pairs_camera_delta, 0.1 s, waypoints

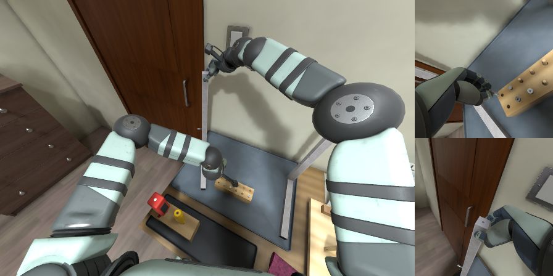R -8 -241 551, -58 45 67, 4 -81 58, 7, tips 12 29 103, 12 61 104, 5 38 53, -8 36 47. L 65 159 651, 2 67 74, -34 70 -63, 0, tips 13 -34 103, 20 -50 105, 5 -42 104, -8 -34 50. Base. Head 6 48. Camera 700, 0 -67 -74

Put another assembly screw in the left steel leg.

R: position x=-1 y=+0 z=+2 rotation rx=+0.4 ry=+0.1 rz=+0.0 grip=-7 thumb thumb_x=+3 thumb_y=+33 thumb_z=-19 index index_x=+13 index_y=-53 index_z=-40 middle middle_x=+0 middle_y=+0 middle_z=+0 ring ring_x=+0 ring_y=+0 ring_z=+0 | L: position x=-35 y=-52 z=-8 rotation rx=-5.0 ry=+5.7 rz=-11.1 thumb thumb_x=+0 thumb_y=-2 thumb_z=+0 index index_x=+0 index_y=+1 index_z=+0 middle middle_x=+0 middle_y=+2 middle_z=-1 ring ring_x=+0 ring_y=+0 ring_z=-1 | base forward=+0 left=+0 turn_left=+0.0
